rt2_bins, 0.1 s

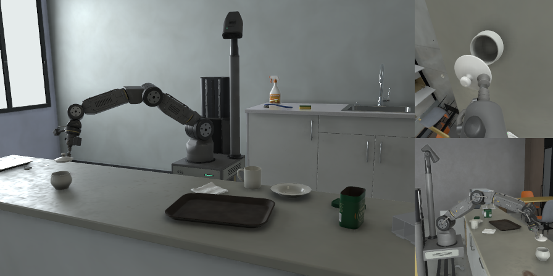R 634 -344 135, 34 1 -94, -90 -27 -33, 0. Base. Camera 1841 944 515, -88 -44 -18, -45 89 -2

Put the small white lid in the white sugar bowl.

0 128 123 125 128 128 128 255 128 128 128
